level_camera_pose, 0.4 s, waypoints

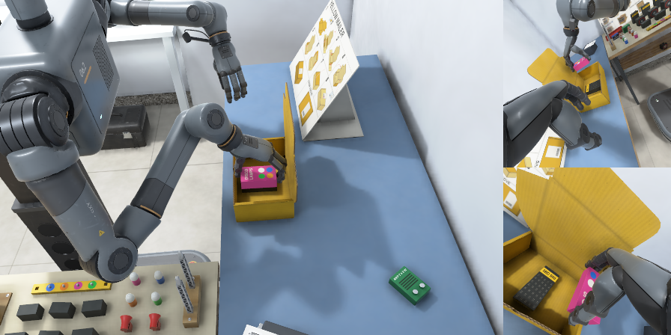R -42 792 737, 0 100 0, 100 0 4, 88, tips 16 -7 123, 28 100 126, 6 95 125, -17 95 121. L -131 767 1049, 3 100 -8, -37 9 92, 61, tips 17 -8 124, 27 -85 125, 6 -85 124, -16 -86 121. Base. Camera 932, -6 72 69, 100 8 0
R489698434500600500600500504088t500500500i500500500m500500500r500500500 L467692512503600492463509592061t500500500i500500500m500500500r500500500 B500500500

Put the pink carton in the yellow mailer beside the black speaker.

R490714441500600501600500506073t503523503i498488502r500498500 Li500499500m500499500
